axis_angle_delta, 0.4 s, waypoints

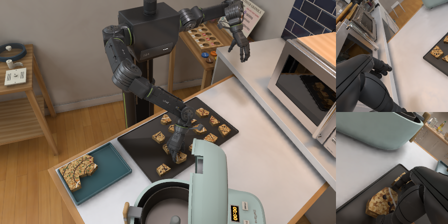R 625 -171 42, 19 8 -98, 37 -93 0, 31, tips 13 9 104, 12 68 105, 5 37 58, -8 33 52, -18 33 47. L 401 300 296, 0 -1 -100, -100 0 0, 81, tips 13 10 103, 18 -89 104, 3 -90 105, -11 -90 102, -24 -88 86. Base. Camera 1141 -608 991, -58 40 -71, 53 85 5

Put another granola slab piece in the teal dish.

right position: -2.4 -7.1 2.3; rotation: -0.10 -0.02 -1.00 1.0; gripper: 1.6; thumb: 0.0 0.8 -0.1; index: 0.1 -0.8 -0.1; middle: 0.0 0.0 -0.3; ring: 0.0 0.1 -0.3; little: 0.1 0.1 -0.3
left position: 0.0 0.0 0.0
base: 0.0 0.0 0.0
